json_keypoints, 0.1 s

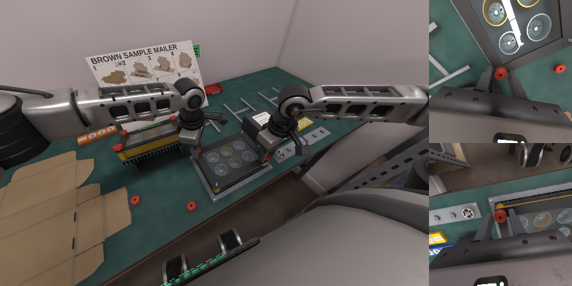R 298 -298 70, 0 0 -100, -16 99 0, 35. L 412 -90 71, 0 0 -100, -83 55 0, 36. Base. Head -23 50. Camera 111 -30 462, 59 -25 -77, -39 -92 0
{"right": {"points": [297.9, -297.5, 190.4, 302.2, -325.0, 70.4, 293.5, -270.2, 70.4]}, "left": {"points": [411.5, -89.5, 191.0, 388.5, -74.2, 70.9, 435.0, -105.1, 71.0]}, "base": [0.0, 0.0, 0.000], "head": [-0.396, 0.871]}

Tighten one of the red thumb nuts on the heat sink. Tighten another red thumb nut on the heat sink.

{"right": {"points": [297.8, -297.5, 190.4, 315.4, -319.0, 70.4, 280.2, -276.2, 70.4]}, "left": {"points": [411.5, -89.7, 191.0, 383.9, -87.9, 70.9, 439.6, -91.4, 71.0]}, "base": [-0.1, 0.0, 0.000]}
